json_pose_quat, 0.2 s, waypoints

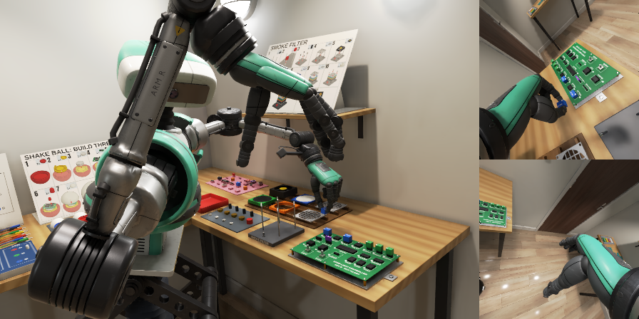R 299 -434 384, 0 -1 -100, 100 0 0, 96, tips 15 -12 123, 21 106 124, 4 106 125, -13 107 122, -28 104 102. L 498 102 94, -2 0 -100, -50 86 1, 3, tips 15 -34 124, 15 -61 125, 7 -44 67, -10 -41 59, -21 -41 54. Base. Camera 216 -901 486, 4 98 -21, 99 -6 -9
{"right": {"position": [0.299, -0.434, 0.384], "rotation": [0.004, 0.707, 0.707, -0.003], "gripper": 0.096, "thumb": [0.015, -0.012, 0.123], "index": [0.021, 0.106, 0.124], "middle": [0.004, 0.106, 0.125], "ring": [-0.013, 0.107, 0.122], "little": [-0.028, 0.104, 0.102]}, "left": {"position": [0.498, 0.102, 0.094], "rotation": [0.011, 0.261, -0.965, 0.000], "gripper": 0.003, "thumb": [0.015, -0.034, 0.124], "index": [0.015, -0.061, 0.125], "middle": [0.007, -0.044, 0.067], "ring": [-0.010, -0.041, 0.059], "little": [-0.021, -0.041, 0.054]}, "base": [0.000, 0.000, 0.000]}

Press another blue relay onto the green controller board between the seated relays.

{"left": {"position": [0.494, 0.066, 0.092], "rotation": [0.013, 0.143, -0.990, 0.007], "gripper": 0.000, "thumb": [0.015, -0.040, 0.123], "index": [0.016, -0.056, 0.124], "middle": [0.007, -0.043, 0.067], "little": [-0.021, -0.040, 0.054]}}
